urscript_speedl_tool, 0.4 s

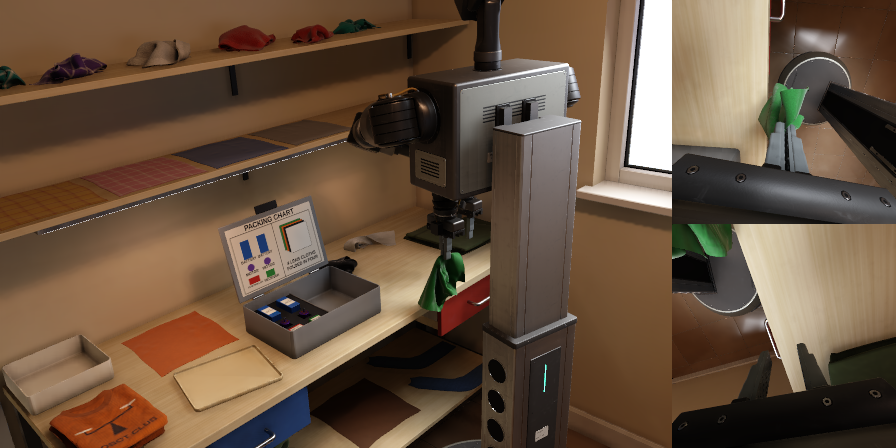R 362 814 1927, 0 100 0, -64 0 77, 35. L 271 798 1734, 0 100 0, 57 0 -82, 2. Base. Camera 1746, -3 36 93, 100 7 0

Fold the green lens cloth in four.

speedl(in_tool([0.000, 0.000, 0.000, 0.00, 0.00, 0.00]), a=5) # right
rq_move(174) # right
speedl(in_tool([0.005, -0.022, 0.144, 0.00, 0.00, 0.00]), a=5) # left
rq_move(244) # left
set_base([0.000, 0.000, 0.000])
